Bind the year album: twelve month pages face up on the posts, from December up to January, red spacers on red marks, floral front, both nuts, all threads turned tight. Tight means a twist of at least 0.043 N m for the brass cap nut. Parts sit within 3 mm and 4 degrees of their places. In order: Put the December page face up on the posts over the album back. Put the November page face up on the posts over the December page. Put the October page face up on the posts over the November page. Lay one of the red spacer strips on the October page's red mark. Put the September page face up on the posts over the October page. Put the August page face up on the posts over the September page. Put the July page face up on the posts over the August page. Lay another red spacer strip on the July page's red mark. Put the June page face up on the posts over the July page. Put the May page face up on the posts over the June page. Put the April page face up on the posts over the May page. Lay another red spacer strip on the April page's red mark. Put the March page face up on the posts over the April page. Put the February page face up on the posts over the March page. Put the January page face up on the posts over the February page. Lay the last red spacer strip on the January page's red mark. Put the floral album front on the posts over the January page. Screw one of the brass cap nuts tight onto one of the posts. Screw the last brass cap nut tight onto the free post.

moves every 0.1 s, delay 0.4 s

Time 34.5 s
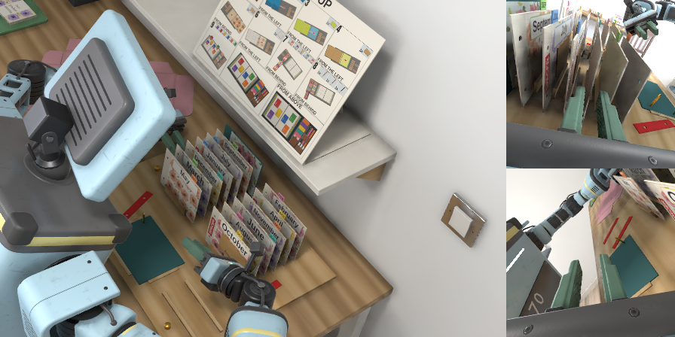C547 R499817485434512575558571540024e525788372 L494834568553516417418487445017e388810603

hold
L500499500
L500491500
L501481501e499501500
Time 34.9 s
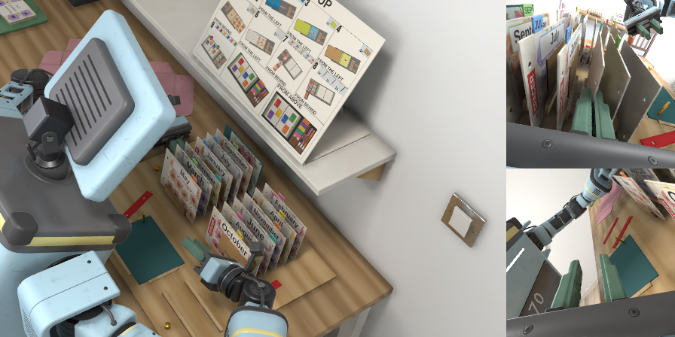C547 R499817485434512575558571540024e525788372 L497834562554517417417491444001e391816601

L504472503499500501500e503503499
L506467505496500503500e507498500
L509459509492499506500e511494501
L512455513487498508500e515496500
L512454514483497509500e517502498
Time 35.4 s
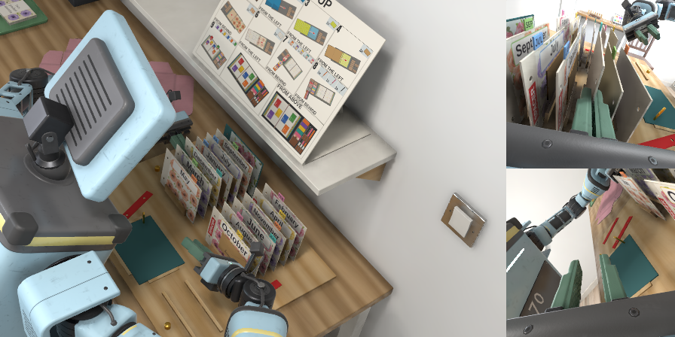C547 R499817485434512575558571540024e525788372 L497828562554517417417491444001e390815601

L511456515482497509500e516506496
L509465512485497507500e513504497
L506476509489498505500e509503497
L503487505494499502500
